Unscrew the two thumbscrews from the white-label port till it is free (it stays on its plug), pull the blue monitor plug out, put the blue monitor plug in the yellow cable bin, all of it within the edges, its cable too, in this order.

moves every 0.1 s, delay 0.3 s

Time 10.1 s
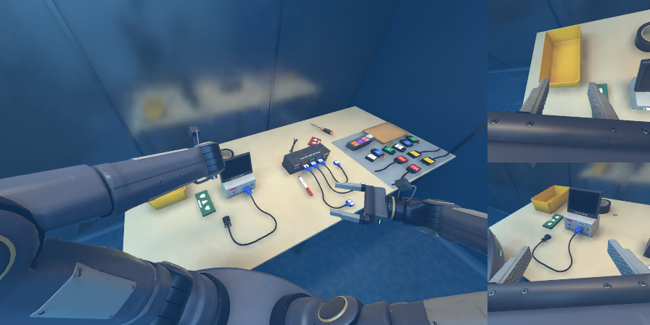C545 R576620323418534546550503587110e595546247 L447609350447566554585537538055e434538263

L482487495e462524511
L479483494e466523504
L475481494
L477484494
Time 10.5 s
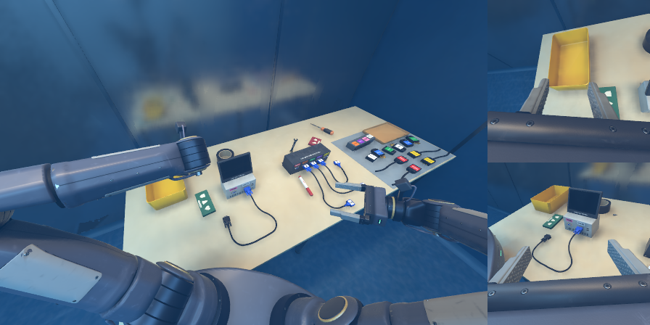C545 R576620323418534546550503587110e595546247 L440604349447566553584537539055e409550272

L484489495
L492493497
hold
hold
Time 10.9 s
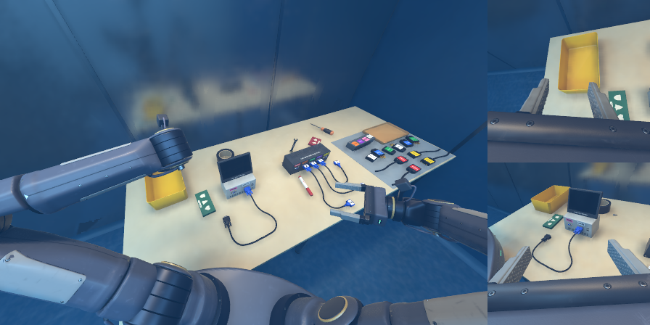C545 R576620323418534546550503587110e596546247 L431598347446566553584537539055e397560272

hold
hold
hold
L499499498
hold
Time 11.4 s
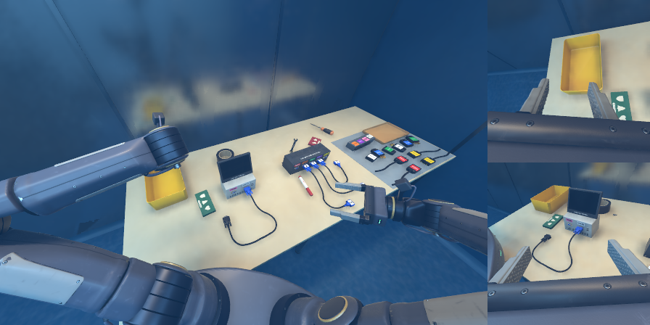C545 R576620323418534546550503587110e595546247 L430597347446565553584538539055e397560272

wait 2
L505503500
L510507501
L518512502
L525516504
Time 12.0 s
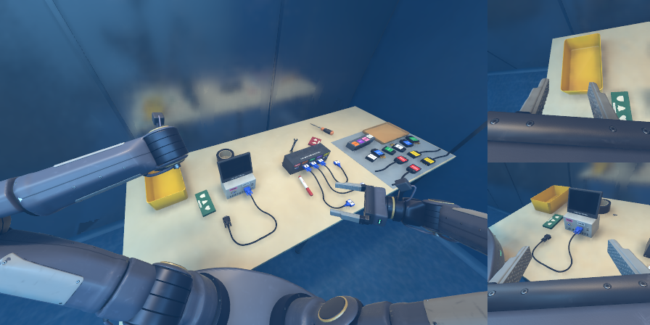C545 R576620323418534546550503587110e595546247 L430597347446565553584538539055e398559272

L524515504
L520512502e537475492
L517511501e549471481
L516510502e569468469
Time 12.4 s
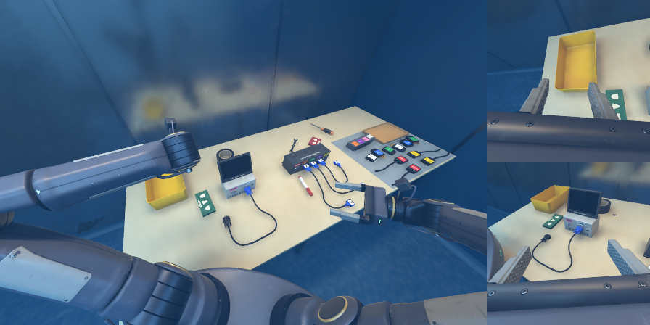C545 R576620323418534546550503587110e595546247 L439603349446565553584538539055e410550273

L518510503
L528517505500500499500
L538525508
L542529509
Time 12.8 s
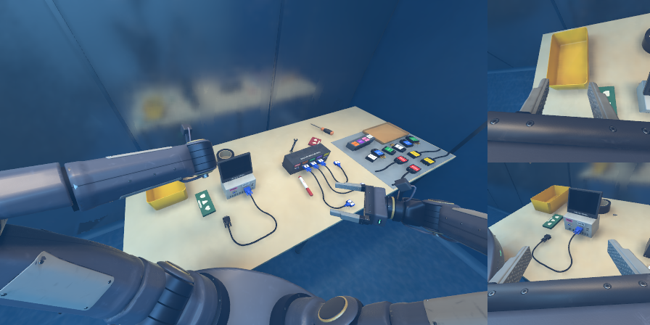C545 R575620323418534546550503587110e595546247 L446608350445565553584538540055e439537261

L541529508
L541529507
L541528508
L541528508
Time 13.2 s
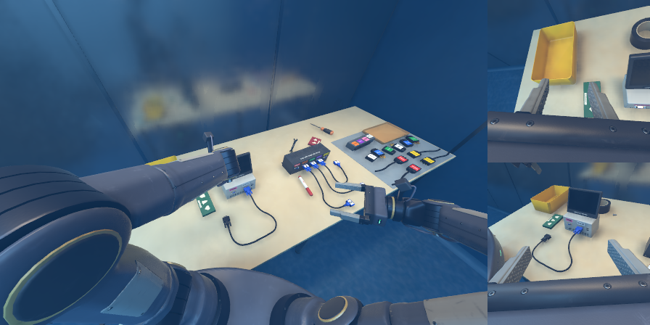C545 R575620323418534546550503587110e595546247 L462619353445565553583538540055e472537263

L541528507
L541528507
L541528508
L541529508
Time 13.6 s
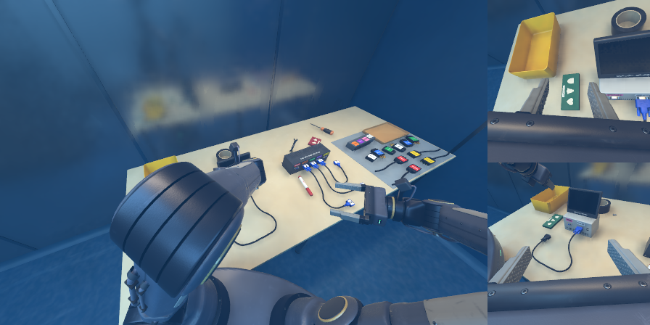C545 R575620323418534546550503587110e595546247 L480632357445565553584538540055e493546270

L541529508
L540527508e526526516
L539527508e523527516
L534524507
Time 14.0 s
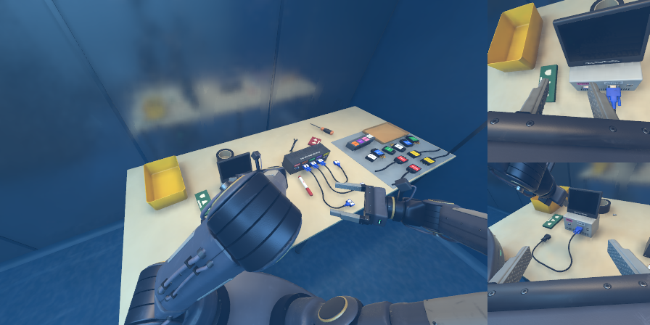C545 R575620323418534546550503587110e595546247 L499645361445565553584538540055e509557275

L529520505
L520513503
L512508502
L505503501
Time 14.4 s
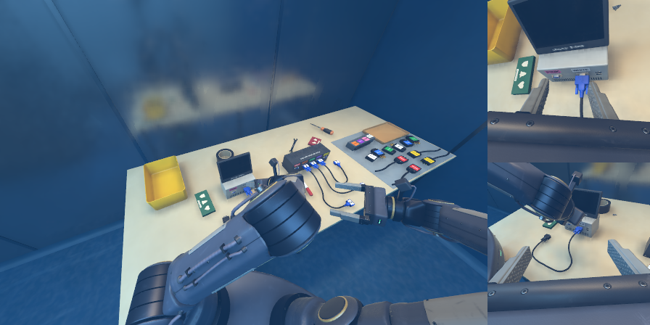C545 R575620323418534546550503587110e594546247 L515656364446565553584538540055e518568281

hold
hold
L498499499
hold
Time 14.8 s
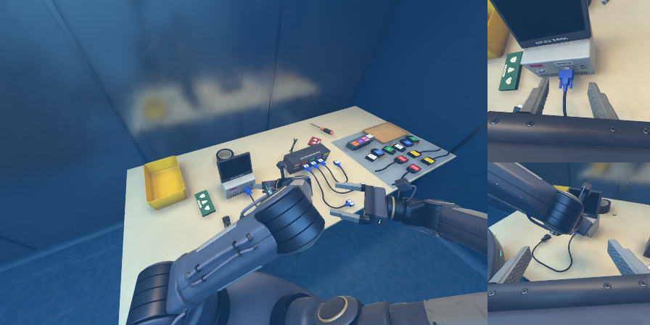C545 R575620323418534546550503587110e594546247 L520659365446566553584537540055e520571282

L497497498500501499500
L495492497500503499500
L491483494501505497500
L486474491501508495500
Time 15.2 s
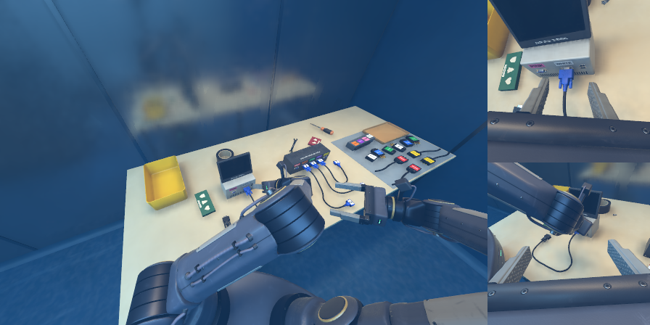C545 R575620323418534546550503587110e594546247 L520659365447566553584537539055e519570282

L481465487502510493500
L477459485502512492500
L476454484502514492500
L475453483502514492500e433458474
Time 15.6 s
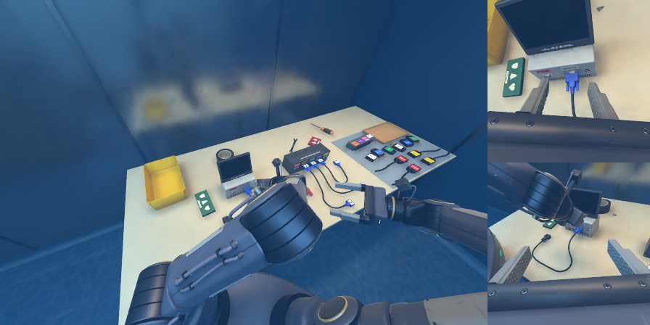C545 R575620323418534546550503587110e595546247 L515649362457568560590531530055e510558274

L475455483502514492500e425465478
L475454483502514491500
L477456484501513492500
L479461485501511493500
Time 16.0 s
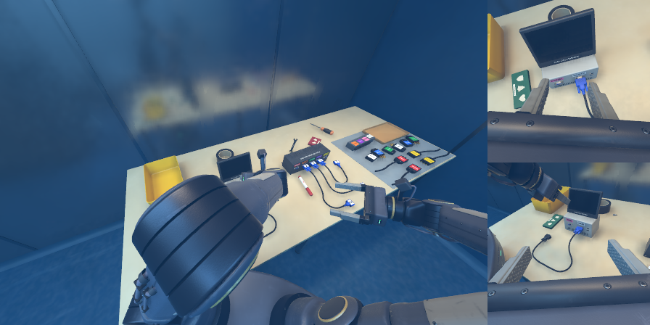C545 R575620323418534546550503587110e595546247 L505629355480570568598518510055e482540262

L481466487502510494500
L483468488501509494500
L485472490501508495500
L486473491501507495500e425535535
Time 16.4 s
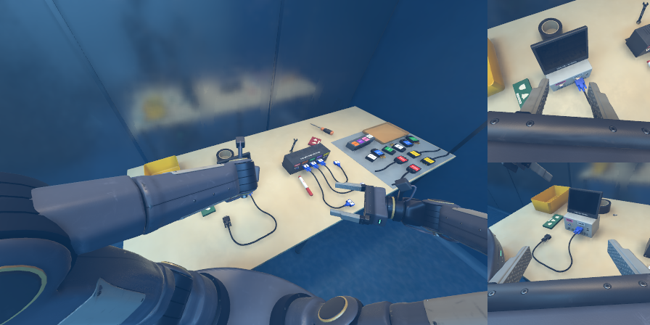C545 R575620323418534546550503587110e595546247 L496612348502570571599506492055e442536260

L486471494501508494500e437540529
L486468500501509492500e446543525
L490472510500511489500
L497481526499510487500
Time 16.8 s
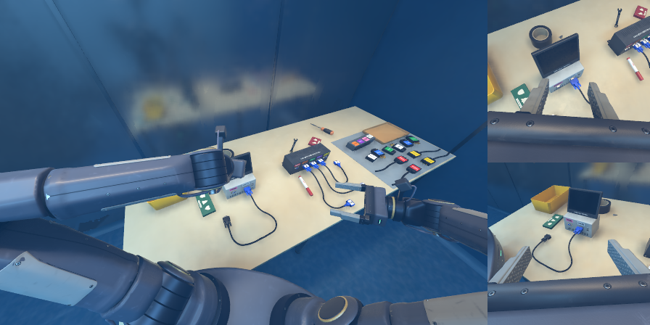C545 R576620323418534546550503587110e595546247 L491600345517569571598498478055e408551275

L504491538498509487500
L509497544497509486500e497512522
L511503543497506488500e503510526
L512510535498501493500
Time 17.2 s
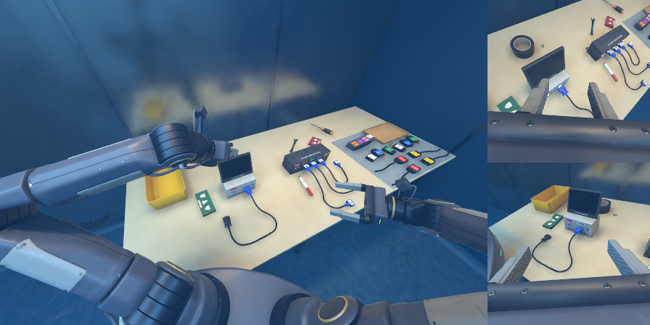C545 R576620323418534546550503587110e595546247 L489592355540565565591480464055e396565284

L514519523498497499500
L514526511498492504500
L514531503499488509500
L514534498499487511500
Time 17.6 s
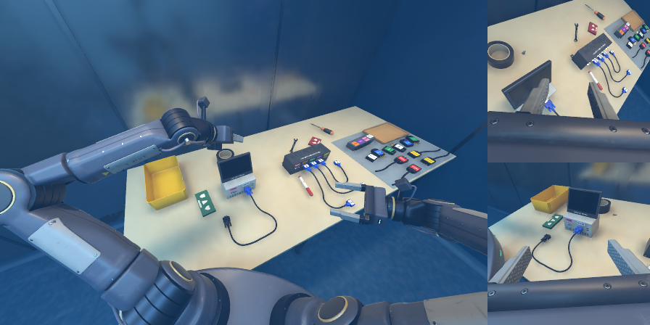C545 R576620323418534546550503587110e595546246 L495597370549563560587469461055e400567295

L513535496499486512500e538487523
L512535496499485513500e538498534
L513535496499485513500e542505540
L514535495499486512500e545510540
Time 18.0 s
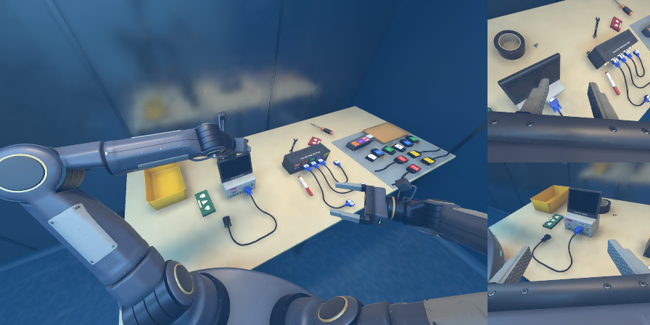C545 R575620323418534546550503587110e595546247 L501613371528570565596482479055e415558301

L514535494500486513500e549514539
L514534494500486513500
L514534494499486512500
L514535494498486512500
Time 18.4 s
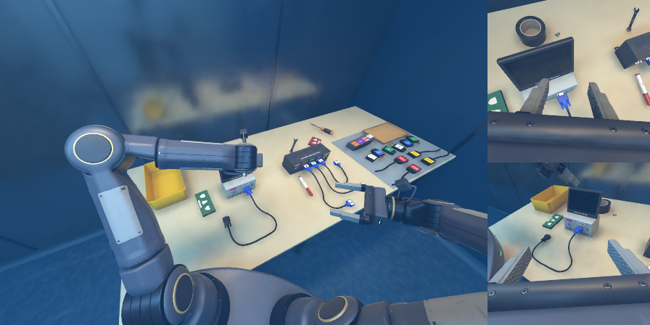C545 R575620323418534546550503587110e595546247 L508629370499574567600501500055e434562318

L514535494498486513500
L514535493499486513500
L513533493499487512500
L511529494499489510500
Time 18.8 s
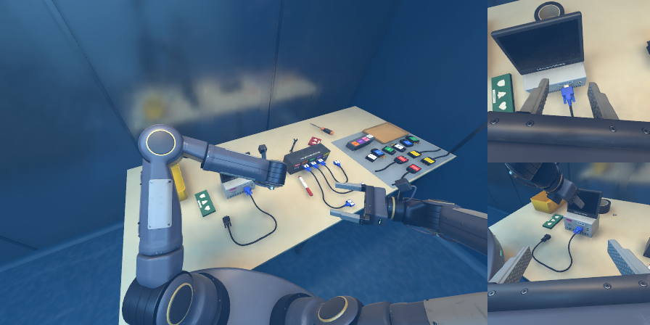C545 R575620323418534546550503587110e595546246 L514644367471572563596520521055e458571329

L509523495499491508500
L506516496499493505500
L503508498500496503500
hold
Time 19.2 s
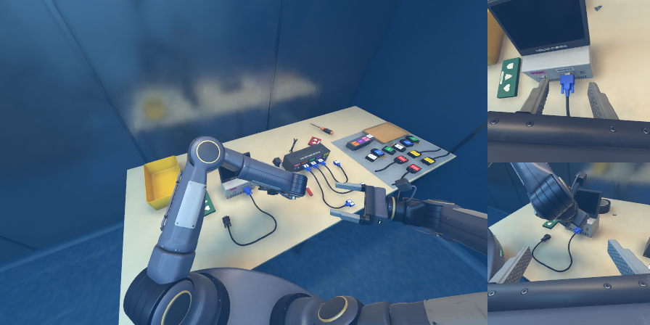C545 R575620323418534546550503587110e595546246 L519657365450567555586535536055e478583332

hold
hold
hold
hold
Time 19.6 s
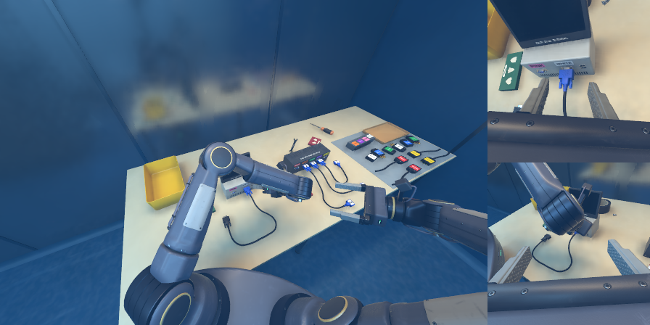C545 R575620323418534546550503587110e595546246 L520659365446565553584538540055e482586332

hold
L498499500
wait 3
L498502500499500502465
L497505501497500505500
L496509502494499509500e516507497
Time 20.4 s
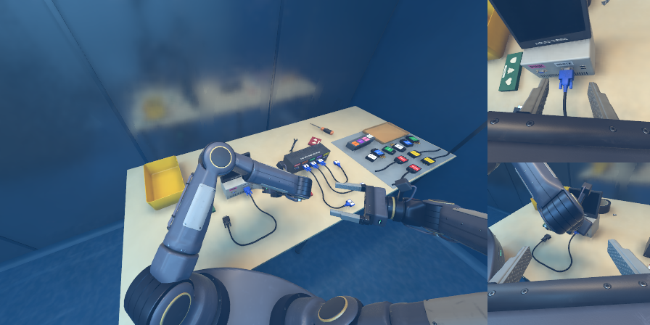C545 R575620323418534546550503587110e595546246 L520659365446565553584538539055e482585332

L495512503492499513500e524508493
L495514503491499515500e529511491
L495514504491498516500e530514490
L495514505491498516500e531519490
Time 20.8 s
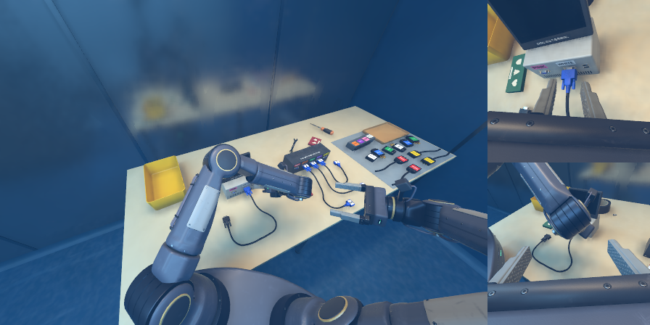C545 R575620323418534546550503587110e595546246 L519663366437561547577552536021e488588331

L495515505491499516500e529523490
L494514504491499516500e528525489
L495513504491499516500e527529488
L496513505492499515500e522534490
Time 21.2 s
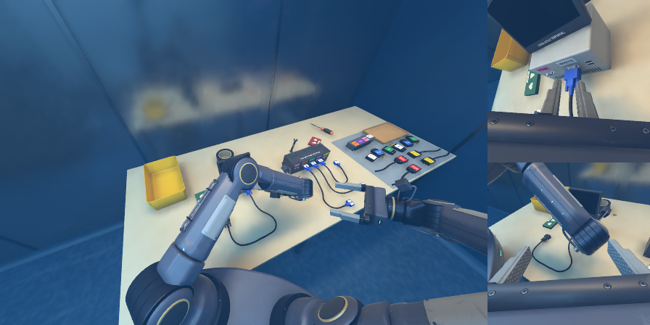C545 R575620323418534546550503587110e595546246 L517670369422550537561574529020e501596327

L496513504492499514500e518536491
L496509503494499510500e514528492
L497505501496500507500e509519494
L498502501e504510497
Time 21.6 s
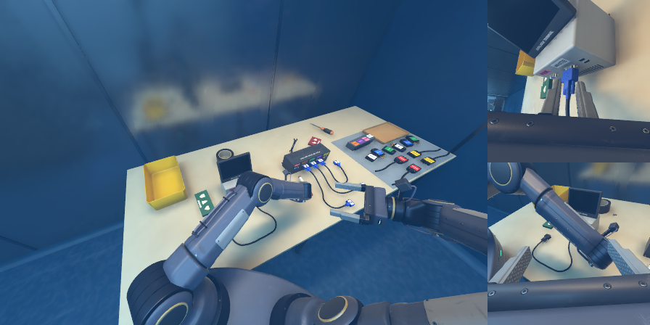C545 R575620323418534546550503587110e594546246 L515676371411535530541589520020e511610322

hold
hold
hold
L498500498500500500496
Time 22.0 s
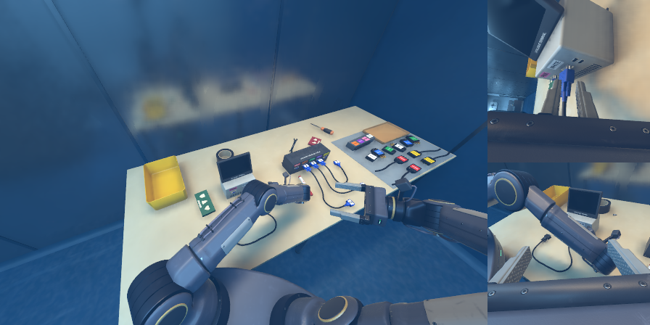C545 R575620323418534546550503587110e594546246 L515677372409530529535592516020e513615321

L496500497
L493501496
L492502496
L493502496
L495502497
L497501498
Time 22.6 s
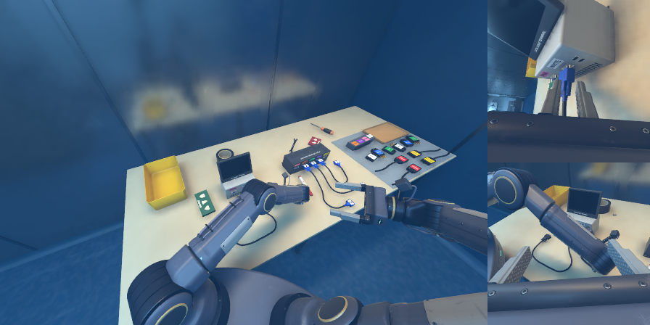C545 R575620323418534546550503587110e594546246 L513678371409530529535592516016e512613321

hold
hold
L499499499500500499484
hold
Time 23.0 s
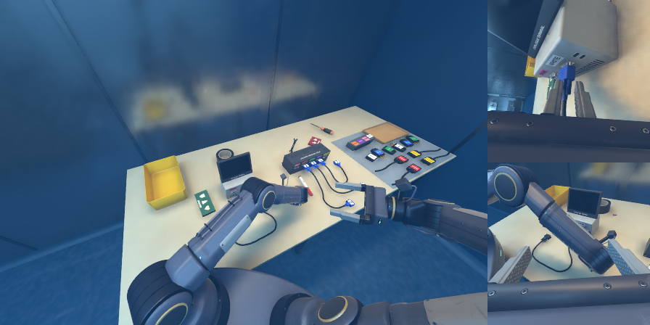C545 R575620323418534546550503587110e594546246 L512679370409530529535592516016e512613322

hold
hold
hold
hold
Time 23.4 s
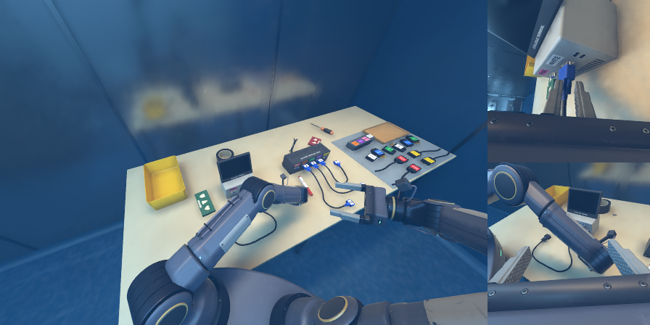C545 R575620323418534546550503587110e594546246 L512679370409530529536592516012e512612322

L498499500501500499500
L498499500504500494500
L498498500506500488500
L498498500507500484500
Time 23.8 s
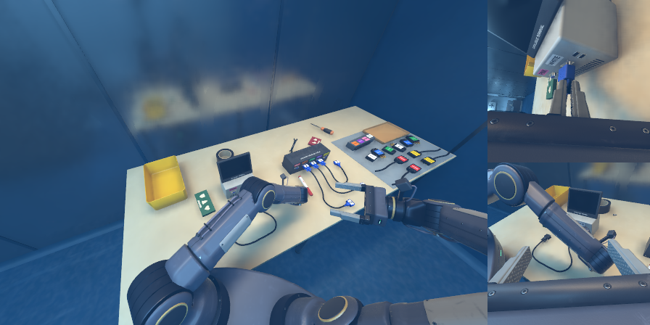C545 R575620323418534546550503587110e594546246 L512679370409531529536592517006e512612322

L498498500508500484500
L498498499508500485500
L498498499508500485500
L498498499508500484500
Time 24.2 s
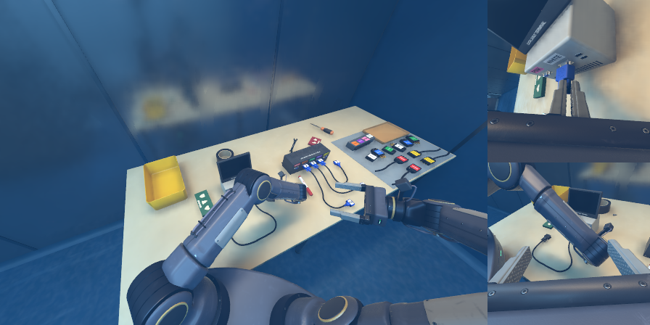C545 R575620323418534546550503587110e594546246 L512679370418546533555580525006e506601324

L498498499507500486510
L498498499504499492500
hold
L498499499501500500500
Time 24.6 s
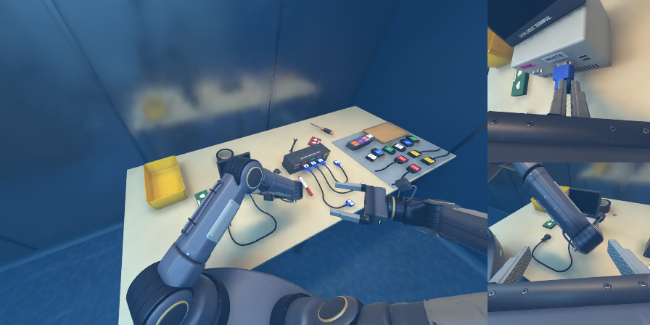C545 R575620323418534546550503587110e594546246 L512679370430560539572562532006e499590325

hold
hold
L499499499500499500504
L500497500501499497500
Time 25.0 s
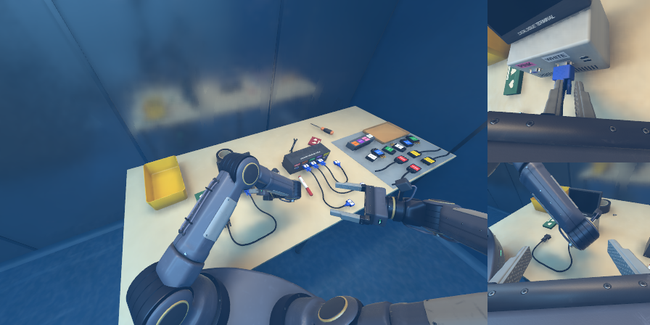C545 R575620323418534546550503587110e594546246 L512678370432561540573560533016e498589325

L501494501503500494500
L502491501505500489500
L501490500506500486500
L498492499507500485500
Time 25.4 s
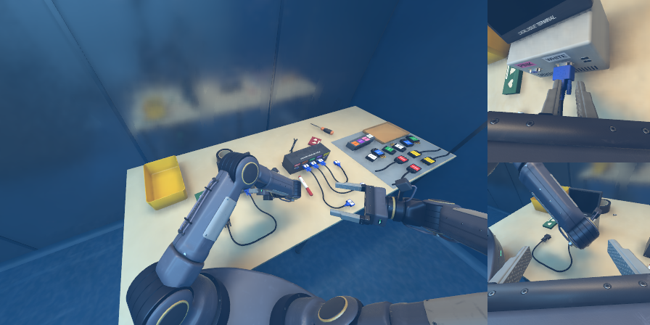C545 R575620323418534546550503587110e594546246 L512677370434563541575556535020e497587325

L495495497508500484500
L494497496508500484500
L493497496507500484500
L493497496507500484500
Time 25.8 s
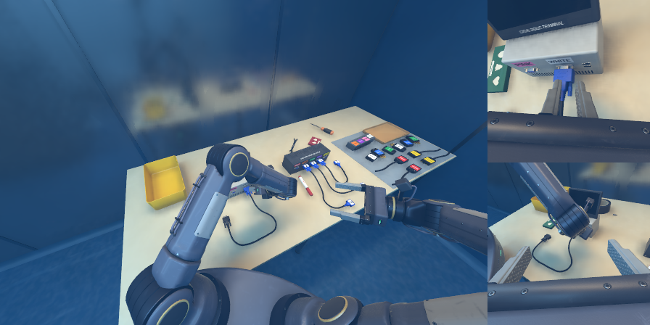C545 R575620323418534546550503587110e595546246 L512674370449572548585534539020e489577324

L493497496507500484500
L493498497507500485500
L494498497508500485500
L494500497508500484500
